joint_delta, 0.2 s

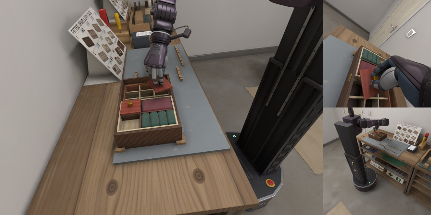R joints 81 36 -108 100 60 -32 24, 499 -22 1006, 4 1 -100, 56 83 3, 8, tips 12 28 104, 20 47 106, 5 50 105, -8 35 48, -18 35 43. Torso joints 827. Base. Camera 600 443 1319, -15 -72 -68, -96 27 -7

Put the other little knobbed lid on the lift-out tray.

R473403545377457465576492t502510497i499494498m500497499r500500500l500499501 B500500500
